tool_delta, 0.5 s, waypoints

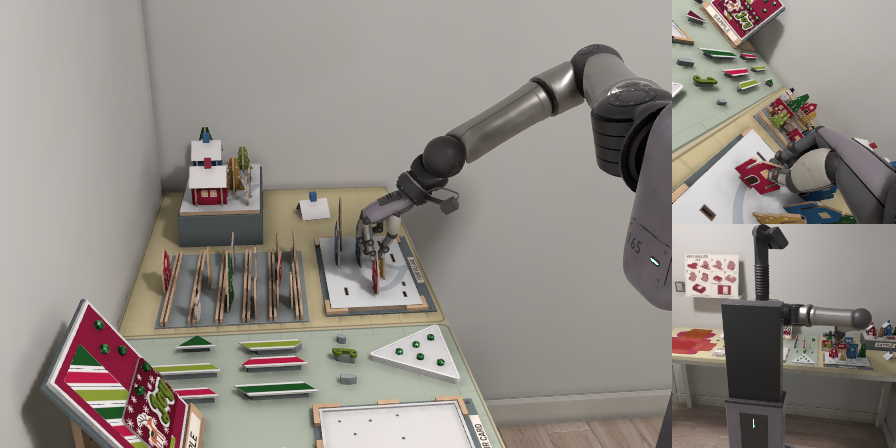R 76 534 1006, -7 100 -3, -99 -7 -9, 0, tips 12 33 105, 19 44 106, 5 44 106, -8 37 47. Base. Camera 614, 1 43 90, 100 -1 0

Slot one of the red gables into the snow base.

R500500504t501512496i500494498m500494497r500500500 B500500500
